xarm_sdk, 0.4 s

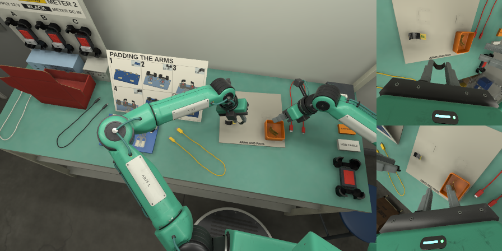R 603 -4 145, -1 42 -91, 69 -66 -31, 34. L 568 152 141, -1 -47 -89, 0 -89 47, 28. Base. Camera 145 271 996, 38 9 -92, 20 -98 -1
right.set_servo_cartesian([603.1, -4.4, 145.4, -161.4, -16.6, 41.0])
right.set_gripper_position(259)
left.set_servo_cartesian([567.9, 152.2, 141.4, 152.3, 0.7, -0.3])
left.set_gripper_position(220)
base.move(0.0, 0.0, 0.0)

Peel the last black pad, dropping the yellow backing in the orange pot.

right.set_servo_cartesian([604.4, 54.2, 134.6, -170.6, -14.6, 58.4])
left.set_servo_cartesian([561.0, 205.2, 138.6, 157.4, 8.0, 16.8])
left.set_gripper_position(207)
